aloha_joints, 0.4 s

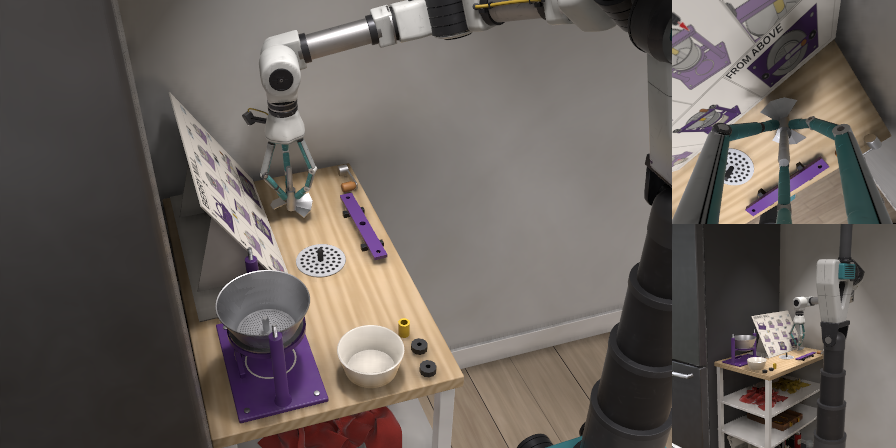R joints 44 61 -47 56 -108 79 -30, 533 -565 61, 0 0 -100, -95 -32 0, 17, tips 0 -14 199, 12 7 199, -14 8 199. Torso joints 526. Base. Camera 857 849 1109, -23 -75 -62, -95 32 -4
[0.769, 1.063, -0.822, 0.986, -1.885, 1.379, -0.518, 0.10, 0.000, -0.014, 0.199, 0.012, 0.007, 0.199, -0.014, 0.008, 0.199, 0.526, 0.000, 0.000, 0.000]

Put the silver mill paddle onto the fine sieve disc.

[0.846, 1.081, -0.828, 1.249, -1.904, 1.535, -0.227, 0.01, 0.000, 0.001, 0.193, -0.008, -0.004, 0.191, 0.008, -0.004, 0.190, 0.526, 0.000, 0.000, 0.000]
